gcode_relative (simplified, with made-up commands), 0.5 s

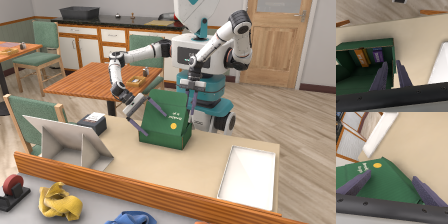R 485 -29 119, -16 75 -64, 58 -45 -68, 127. L 343 86 156, 36 5 -93, -24 97 -4, 27. Base. Camera 1542 728 845, -75 -48 -45, -54 84 -1

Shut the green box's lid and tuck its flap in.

T2 G91 G1 X-25.8 Y33.5 Z24.5 A-26.1 B15.5 C2.6 S32.8
